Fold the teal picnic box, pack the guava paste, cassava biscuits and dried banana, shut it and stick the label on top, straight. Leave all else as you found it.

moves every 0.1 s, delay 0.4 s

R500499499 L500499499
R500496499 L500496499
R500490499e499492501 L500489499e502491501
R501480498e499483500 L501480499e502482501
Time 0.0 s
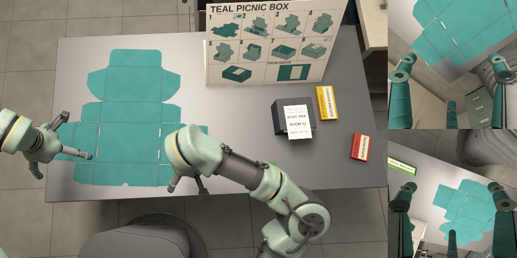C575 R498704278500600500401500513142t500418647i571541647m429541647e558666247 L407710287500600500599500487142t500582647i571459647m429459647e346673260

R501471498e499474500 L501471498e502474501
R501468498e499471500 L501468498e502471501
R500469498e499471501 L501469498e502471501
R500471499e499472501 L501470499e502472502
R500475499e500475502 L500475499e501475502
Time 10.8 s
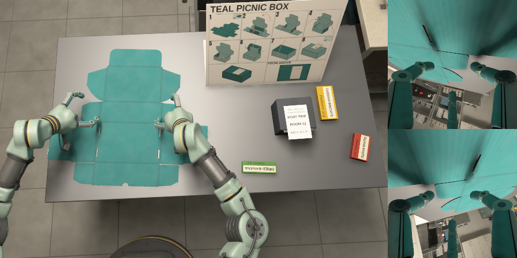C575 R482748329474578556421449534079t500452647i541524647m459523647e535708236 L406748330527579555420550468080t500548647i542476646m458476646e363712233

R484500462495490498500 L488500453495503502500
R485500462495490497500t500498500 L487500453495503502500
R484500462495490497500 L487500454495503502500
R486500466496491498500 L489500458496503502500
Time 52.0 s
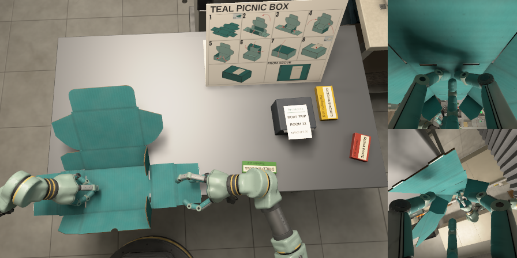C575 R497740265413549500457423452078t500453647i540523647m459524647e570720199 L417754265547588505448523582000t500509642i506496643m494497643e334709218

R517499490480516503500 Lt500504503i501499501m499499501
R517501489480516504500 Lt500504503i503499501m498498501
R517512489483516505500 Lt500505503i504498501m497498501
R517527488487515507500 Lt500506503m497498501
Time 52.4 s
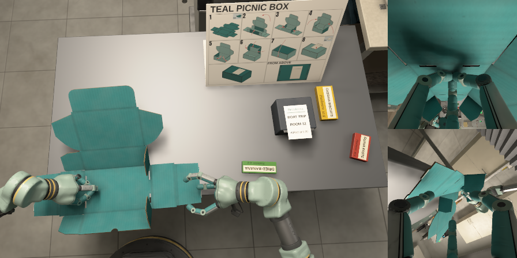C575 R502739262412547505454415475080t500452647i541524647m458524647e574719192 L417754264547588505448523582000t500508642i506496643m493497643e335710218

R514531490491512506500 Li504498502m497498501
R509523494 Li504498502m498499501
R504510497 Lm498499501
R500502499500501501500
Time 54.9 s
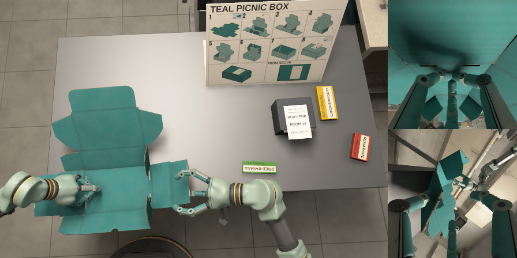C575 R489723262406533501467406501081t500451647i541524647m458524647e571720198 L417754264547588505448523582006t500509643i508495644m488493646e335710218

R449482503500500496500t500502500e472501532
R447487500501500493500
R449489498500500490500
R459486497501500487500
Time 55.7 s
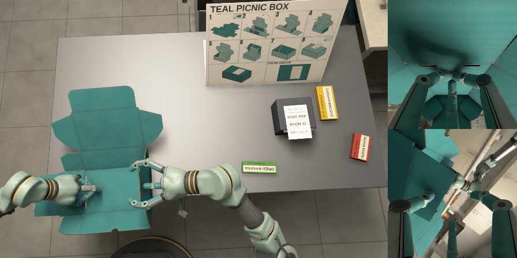C575 R460711265409541498459409499080t500452647i541524647m458524647e555718219 L417754264547588505448523582006t500509643i508495644m488493646e335710218

R494490499500500494500
R498496499t500499500
hold
hold
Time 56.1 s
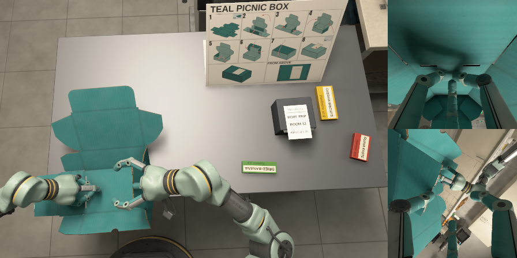C575 R454704265417555499445417499079t500453647i541524647m458524647e550707227 L417754264547588505449523583006t500509643i508495644m488493646e335710218

hold
hold
R495504498499501492500t500505500i496497500m504497500 L499489498
R491509498498502485500t500512500i490494500m510494500 L496476497
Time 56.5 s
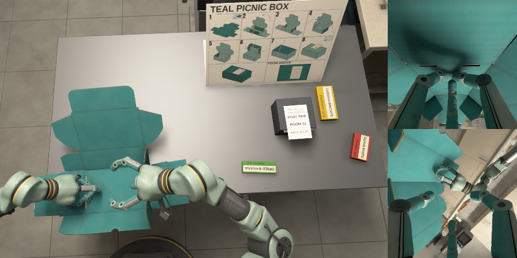C575 R453704265417556499444417499080t500452647i541524647m458524647e550706228 L417754264547588505448523582006t500509643i508495644m488493646e335710218

R487513497498503478500t500512500i490494500m510494500 L482468497500500497500t500506503m499500500
R486514496498504475500t500512500i489494500m511494500 L468469496501501492500t500505502i505498501m496498501
R486515496498505474500t500512500i489494500m511494500 L463478495501501486500t500507501i507496501m494496501
R486516496497505474500t500512500i489494500m511494500 L466486495501500482500t500504500i505497500m496497500
R487519497497505475500t500513500i489494500m511494500 L472491496502500479500t500508500i507496500m493496500
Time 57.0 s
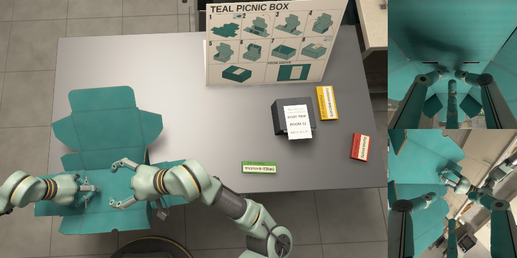C575 R452707265425566499434425501062t500462647i534519647m466520647e547701231 L416749264547588504448524582013t500515646i512493646m488493646e333708218

R487523497497504475500t500511500i489494500m511493500 L476493497502500478500t500503500i503498500m497498500
R488533497497504476500t500509497i489493495m511493495 L479494498502500477500t500508500i508495500m492496500
R489544497498503478500t500503499i497498499m503498499 L480494498502500477500t500503500i504498500m496498500
R493556498499502485500t500506497i492495496m508496496 L481495497502500477500t500509500i508495500m491495500
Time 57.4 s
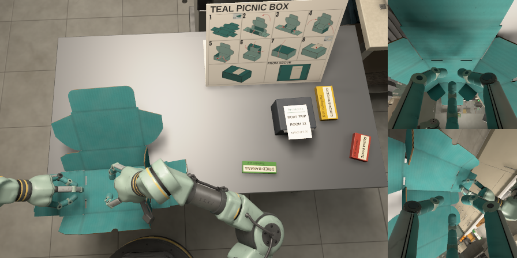C575 R448713264446584500416447507033t500477647i522513647m478513647e538691238 L405744262562578505454532583027t500522646i518489647m482489646e323709207

R497564498t500514493i483490490m518490490 L480495497502500478500t500503500i503498500m496498500
R500570498500501497500t500500501i499500500m501500500 L481495497502500478500t500509500i508495500m492495500
R502568498t500505499i493496497m507496497 L482495498502499479500
R502550498t500493504i507505505m493505505 L488496498502499485500
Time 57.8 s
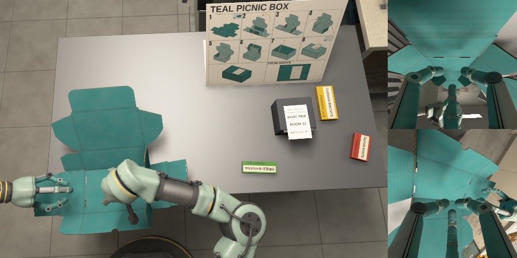C575 R444726263468595499406469512014t500485645i513507645m487507645e528687242 L399741262580560506463541584042t500529647i525486647m475486646e318715197

R501527499 Li502499500
L498497499501500496500
hold
hold
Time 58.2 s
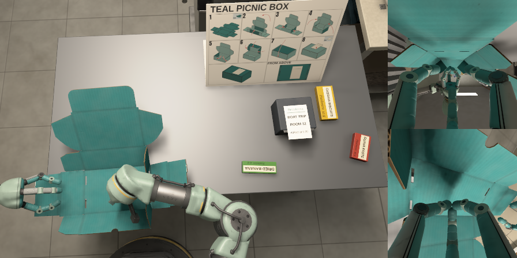C575 R444748263471596499405472513002t500490644i507504643m493504643e527700241 L393740262591541507473546584058t500537647i532481647m468481647e316720191

Rm499500500
hold
hold
hold
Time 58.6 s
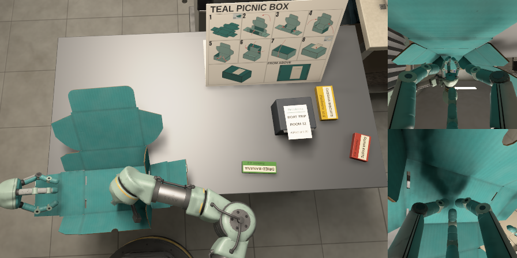C575 R444750263471596499405471513015t500484647i513508646m487508647e527702241 L392739262593537508474547585060t500538647i533481647m467481647e316721190

R502498498 L503499499
hold
hold
R502498499 L502498499
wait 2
Lt500503501i503499501m497499501
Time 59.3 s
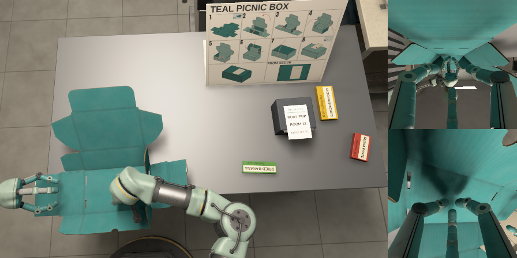C575 R444750263471596499405471513016t500484647i513508646m486508647e528702240 L393740262593537508474547585060t500538647i533481647m467481647e316721190

Lt500520502i517490502m483490502
Lt500545497i540477497m460477497
Lt500559485i550471487m450471487
Lt500550478i546473479m454473479
hold
Lt500512491
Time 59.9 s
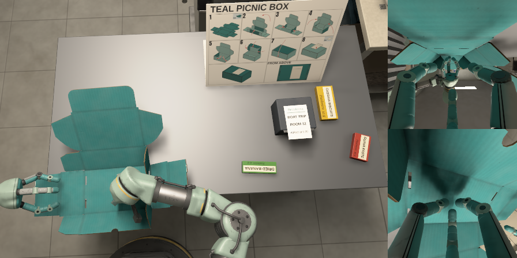C575 R445750263471596499405471513016t500484647i513508646m486508647e528701240 L393739262593537508474547585099t500559649i549472649m451471649e316721190

Lt500511492
hold
hold
Lt500500499
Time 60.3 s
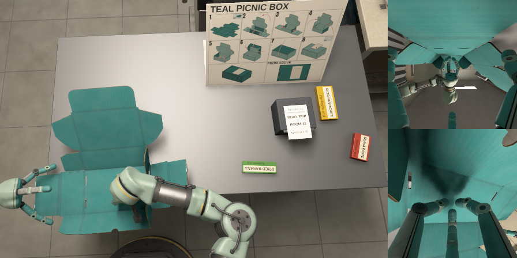C575 R445750263471596499405471513016t500484647i513508646m486508647e528701240 L393739262593537508474547585142t500601634i593446630m407446630e316721190

R500501499 L503501498500500502500
R500507499 L508507498500500506500
R501512498500499500500 L513512498499500509500
R501514498 L516515498499500512500
R501512499 L519514498499500511500
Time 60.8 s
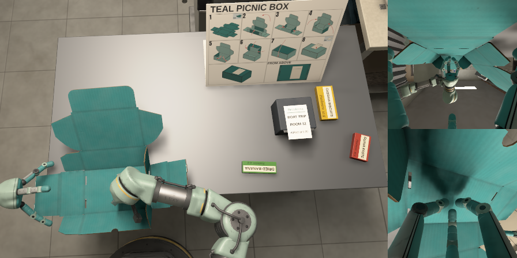C575 R445750263471596499405471513016t500484647i513508646m486508647e528702240 L393740262592537508474547585142t500609627i594446630m407446630e316721190

R501509499 L523509499
Rt500497502 L527504501
Rt500495503 L530501503
Rt500493504 L531499503
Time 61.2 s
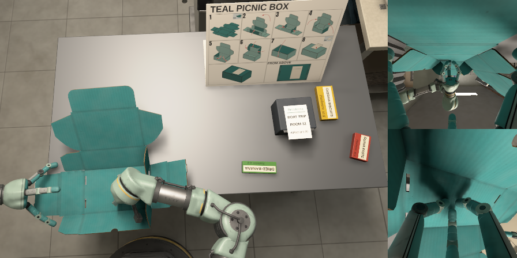C575 R445753263471596499405471512013t500487645i513508646m486508647e528703240 L398745261587548507469544584142t500609627i594446630m407446630e317720192

Rt500492504 L532499503i502499499
L534498503i501499499
Rt500490505 L537499501
Rt500489505 L538498501
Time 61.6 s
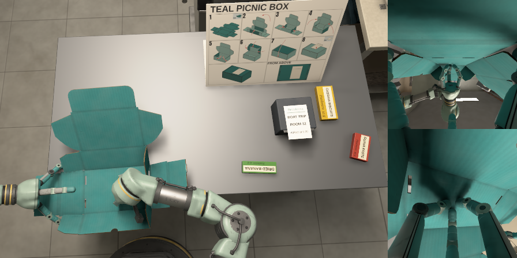C575 R445754263471596499405472512013t500489644i513508646m486508647e528704240 L405746262586550507468544584142t500609627i595446629m407446630e321722196

Rt500488506 L536499501i498500501
Rt500487506 L528496502500500498500t500499501i497501502m499500500
Rt500486507 L516491501501500494500
Rt500485507 L505486500501500491500t500498502i498501502m503502503
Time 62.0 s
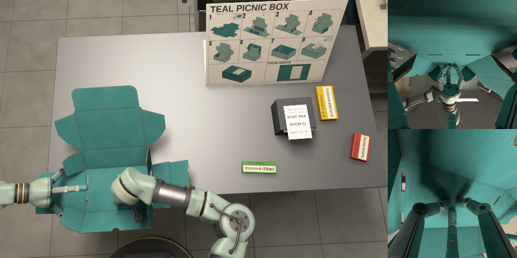C575 R444754263471596499405472512012t500489644i513508646m486508647e527704240 L415746263586550507467543584142t500609627i596445628m407446630e325724201

Rt500485506 L501481499502500488500t500494504i494502505m507504506
Rt500485506 L500481499502500489500i493500505
Rt500485506 L500485499
Rt500484506 L500489499t500496503i492499505
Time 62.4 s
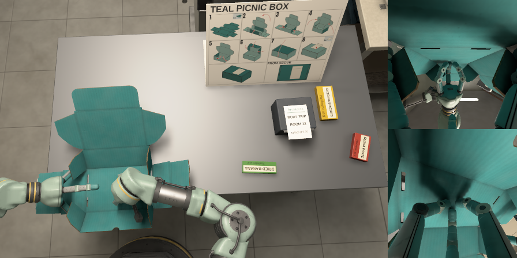C575 R444753263471596500405472512014t500487645i513508646m486508647e528703240 L421745263588547507469545584142t500609627i596447629m406446630e328726203

Rt500484506 L499492500500499498500
R501508498t500483506 L499493500
L499494500t501499501i492501505m501501500
Rt500482506 L499495499
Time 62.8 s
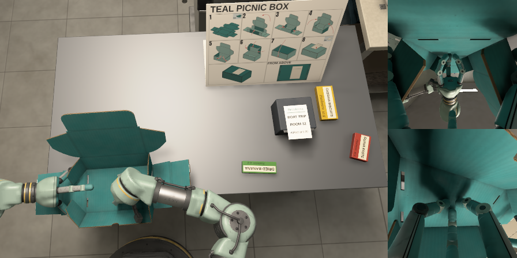C575 R444753263471596499405472512014t500486646i513508646m486508647e527703240 L420740263592538508474546585142t500606629i596447629m412449635e328728201

Li493501505
Lt501499501i495500504
Rt500482506 Lt501499501
L501497500t501496503i492502505m503502502
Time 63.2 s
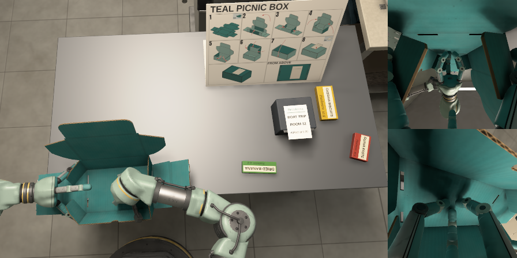C575 R444753263471596499405471512014t500486646i513508646m486508647e527703240 L420739263592538508474546585142t500606629i593447631m413450636e327728200

Lt501496503
Lt501496503
Lt501497502
hold
Rt500483505 Lt501498501
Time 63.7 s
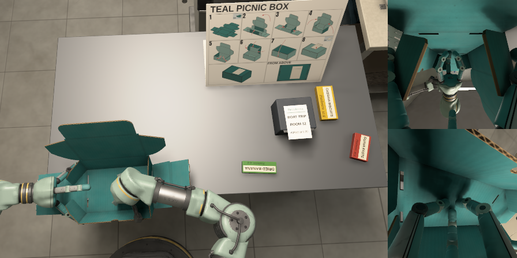C575 R444753263471596499405471511015t500485646i513508646m486508647e527703240 L419739263592538508474546585142t500605630i592447632m414451636e327727200

Lt501498501
hold
L501498501
hold
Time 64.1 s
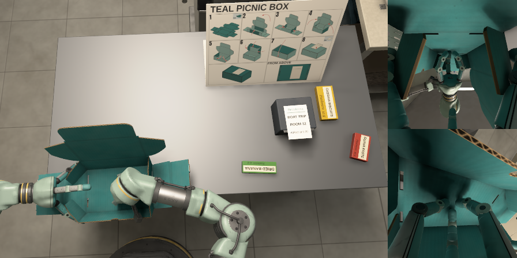C575 R444753263471596499405471511015t500485646i513508646m486508647e527703240 L419739263592538508474546585142t500604631i591448632m416452637e327727200

Li494502504
Lt501498501
hold
hold
hold
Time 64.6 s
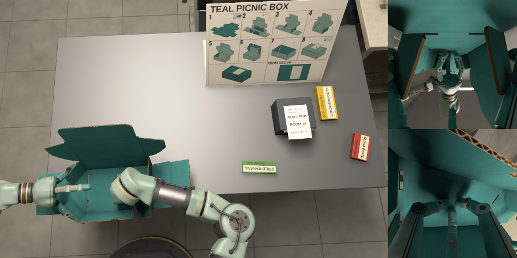C575 R444753263471596500405471511015t500485645i513508646m486508647e527703240 L419739263592538508474546585142t500604631i591447632m416452637e327727200

Rt500484506 L502497501
hold
hold
hold
hold
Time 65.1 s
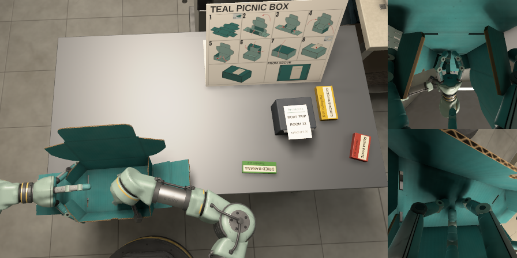C575 R444753263471596499405471511015t500485645i513508646m486508647e527703240 L419739263592538508474546585142t500603631i590448632m416452637e327727200

hold
L501498501i494502504
hold
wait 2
Rt500484507
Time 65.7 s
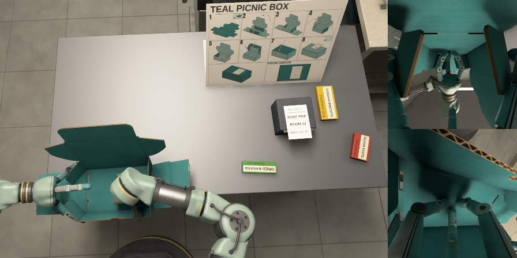C575 R444753263471596500405471511015t500485645i513508646m486508647e527703240 L419739263592538508474546585142t500603631i590448632m416452637e327727201

hold
hold
Rt500484506 Lt501499501
hold
hold
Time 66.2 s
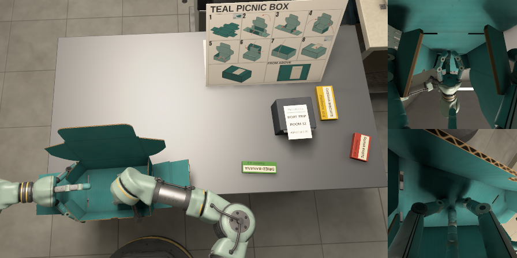C575 R444753263471596500405471511015t500485646i513508646m486508647e527703240 L419739264592538508474546585142t500603631i590448632m416452637e327727201

Rt500484505
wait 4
L500498500
Rt500484505 L498499499t501500500
L498499498
Lt501497503i491503506m503502502
L499499499
Lt500496503m503501501
Lt500495504i492505505m504502502
Lt500494504i492506505m505502502
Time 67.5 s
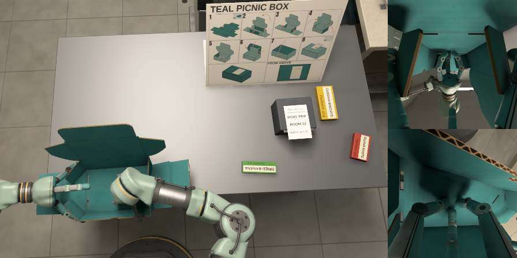C575 R444753263471596499405471511015t500486645i513508646m486508647e527703240 L419739263592538508474546585142t500603631i588448634m416452637e327727200

Lt500494504i491506506m505503503
Lt500492504i489507506m506504503
Lt500492504i489507506m506504503
Lt500492505i488507507m507504503
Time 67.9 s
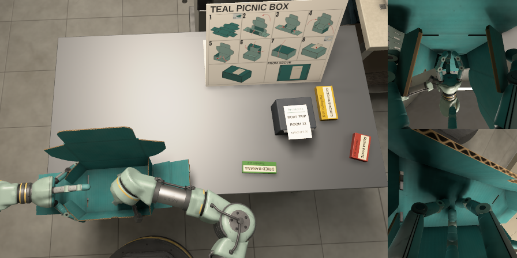C575 R444753263471596500405471511015t500485646i513508646m486508647e527703240 L418739263592538509473546585142t500601634i586449635m420454639e326727200

Lt500488507i484510509m511506505
Lt500488507i482511509m511506505
Lt500490506i485509509m506503504
Lt500494504i490506507m498499501
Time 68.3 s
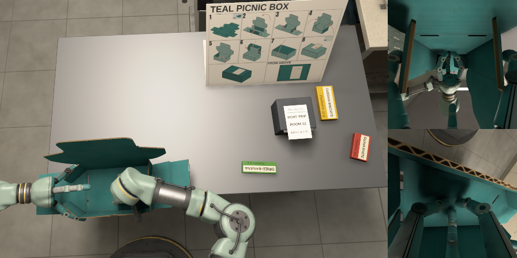C575 R444753263471596500405471511015t500485646i513508646m486508647e527703240 L418739263592538509473546585142t500596636i582452637m427458643e326727200

Lt500496502i494504504m493496498
Lt500498501i496503502m496498498
Rt500485506 Lt500499500i499501500m502501500
Lt500500499i500500499
